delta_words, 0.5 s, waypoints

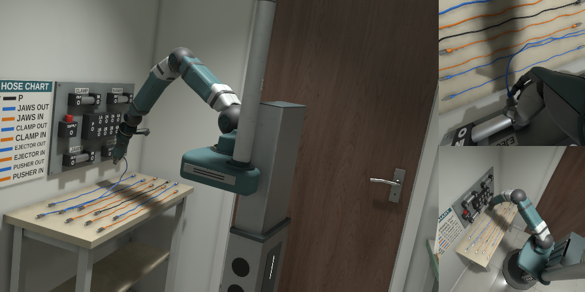R -395 460 1943, -30 50 81, -19 80 -56, 0, tips 17 34 107, 19 57 109, 6 36 72. Base. Camera 602, 3 18 98, 99 -15 0

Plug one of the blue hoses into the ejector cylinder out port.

R left 12 away 3 tipaway 0 open 1t501509496i502491495m500500500 B500500500
